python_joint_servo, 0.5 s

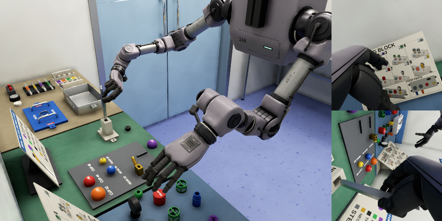R joints -1 54 97 105 -45 -129, 543 -424 198, 87 2 -50, -3 100 0, 12, tips 15 33 124, 22 60 126, 5 60 125, -12 43 56, -28 40 51. L joints 27 -6 102 0 -73 13, 645 209 285, 31 -24 -92, -95 -17 -28, 96, tips 15 12 123, 26 -105 124, 5 -106 125, -16 -106 122, -40 -102 103. Torso joints 588. Base. Camera 964 691 819, -48 -71 -51, -82 57 -1
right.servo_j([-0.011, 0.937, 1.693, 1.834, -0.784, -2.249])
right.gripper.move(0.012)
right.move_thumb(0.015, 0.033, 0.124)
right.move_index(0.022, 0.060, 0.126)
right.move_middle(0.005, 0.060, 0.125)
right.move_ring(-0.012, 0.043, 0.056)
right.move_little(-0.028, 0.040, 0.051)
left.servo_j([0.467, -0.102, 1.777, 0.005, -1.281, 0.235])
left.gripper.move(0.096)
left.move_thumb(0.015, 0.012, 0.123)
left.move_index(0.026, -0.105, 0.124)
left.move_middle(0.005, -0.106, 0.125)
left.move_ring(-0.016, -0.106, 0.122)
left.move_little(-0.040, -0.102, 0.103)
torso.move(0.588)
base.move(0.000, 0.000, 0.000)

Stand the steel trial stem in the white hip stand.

right.servo_j([0.020, 0.822, 1.575, 1.790, -0.844, -2.373])
right.gripper.move(0.000)
right.move_thumb(0.020, 0.066, 0.109)
right.move_index(0.020, 0.041, 0.118)
right.move_middle(0.005, 0.044, 0.117)
right.move_little(-0.027, 0.039, 0.051)
